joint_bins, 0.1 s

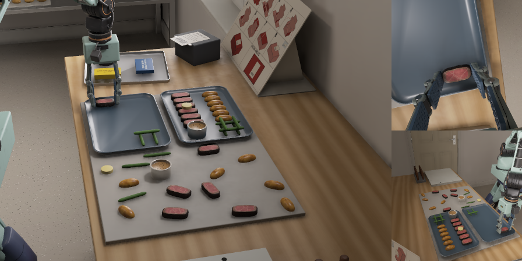R joints -72 51 -13 85 15 46 134, 290 510 44, 0 1 -100, -99 -15 0, 55. Torso joints 382. Base. Camera 410 -1186 894, 7 87 -50, 100 -8 0

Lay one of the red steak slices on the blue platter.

128 129 128 128 128 128 128 122 128 128 128 128
